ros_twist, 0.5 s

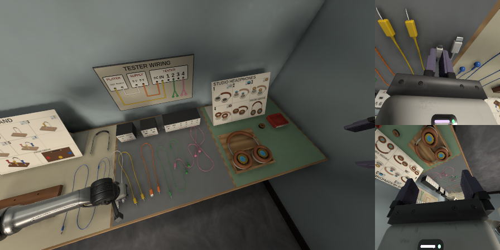R 388 -481 422, 23 16 -96, -96 20 -20, 94. L 308 324 29, 1 1 -100, -36 93 0, 11. Base. Head 0 54. Camera 233 0 736, 58 0 -81, 0 -100 0

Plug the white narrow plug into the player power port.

right_twist: {linear: {x: 0.000, y: 0.000, z: 0.000}, angular: {x: 0.00, y: 0.00, z: 0.00}}
right_gripper: {position: 0.094}
left_twist: {linear: {x: 0.028, y: 0.067, z: 0.032}, angular: {x: 0.20, y: -0.17, z: -1.25}}
left_gripper: {position: 0.000}
cmd_vel: {linear: {x: 0.000, y: 0.000}, angular: {z: 0.000}}
head: {pan: 0.00, tilt: 0.00}
